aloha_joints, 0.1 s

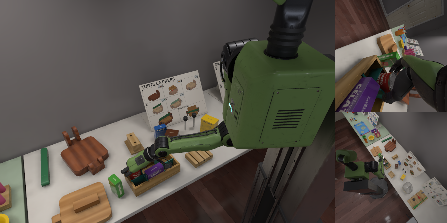R joints -8 6 92 -34 -39, 470 -233 830, 30 -46 -83, 85 52 2, 64, tips 15 6 124, 23 86 125, 6 86 125, -10 41 62. Torso joints 856. Base. Camera 303 457 1668, 0 -81 -59, -100 3 -3
[-0.146, 0.106, 1.599, -0.594, -0.676, 0.67, 0.015, 0.006, 0.124, 0.023, 0.086, 0.125, 0.006, 0.086, 0.125, -0.010, 0.041, 0.062, 0.856, 0.000, 0.000, 0.000]

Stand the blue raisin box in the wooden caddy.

[-0.147, 0.105, 1.600, -0.594, -0.677, 0.65, 0.015, 0.007, 0.124, 0.023, 0.086, 0.125, 0.007, 0.085, 0.126, -0.010, 0.041, 0.065, 0.856, 0.000, 0.000, 0.000]
